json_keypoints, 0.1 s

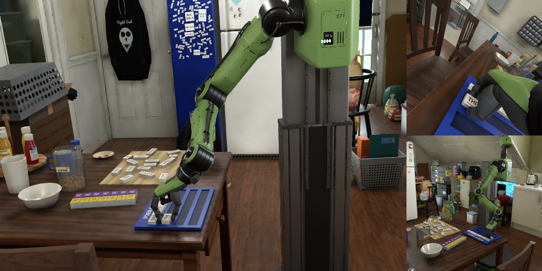R 263 -556 32, -1 -7 -100, -14 -99 7, 21, tips 15 29 124, 24 65 125, 6 65 125, -10 43 55. Base. Camera 1506 -398 653, -96 -2 -28, 0 100 -7
{"arm": {"points": [264.4, -548.1, 151.9, 265.7, -535.8, 30.8, 260.0, -576.7, 33.6], "thumb": [14.9, 28.7, 123.9], "index": [23.7, 65.4, 125.3], "middle": [6.2, 64.8, 125.3], "ring": [-10.3, 43.3, 55.5]}, "base": [0.0, 0.0, 0.000]}

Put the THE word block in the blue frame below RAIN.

{"arm": {"points": [266.6, -547.9, 150.7, 266.9, -542.9, 30.0, 263.2, -569.3, 31.9], "thumb": [15.8, 40.6, 120.5], "index": [22.5, 59.7, 124.1], "middle": [5.8, 59.1, 123.0], "ring": [-10.2, 43.3, 55.4]}}
